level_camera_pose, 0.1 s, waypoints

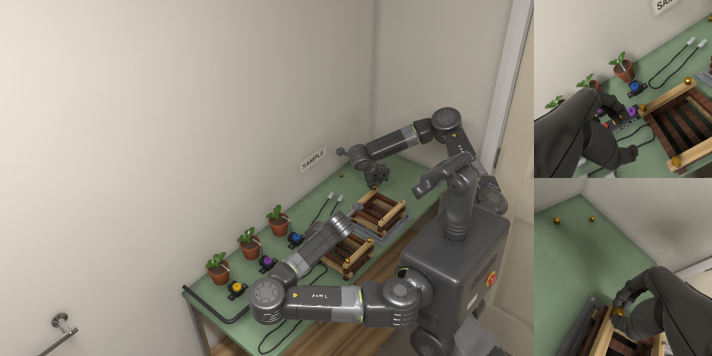R 282 1284 1479, 2 100 -4, 71 1 71, 9, tips 15 33 125, 24 55 125, 7 59 126, -10 43 56, -22 42 51. L 69 1228 1139, 13 98 11, 67 0 -74, 40, tips 15 -19 125, 24 -74 125, 7 -74 125, -10 -41 66, -21 -39 59. Base. Camera 1391, -6 63 77, 100 10 0
R570821620502600496571501571009t500500500i500500500m500500500r500500500l500500500 L517807535513598511567500426040t500500500i500500500m500500500r500500500l500500500 B500500500

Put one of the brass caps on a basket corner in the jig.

R570821620502600496571501571012t500499500i500502500m500502500l501499501 L517807534513598512568500426040 B499500500
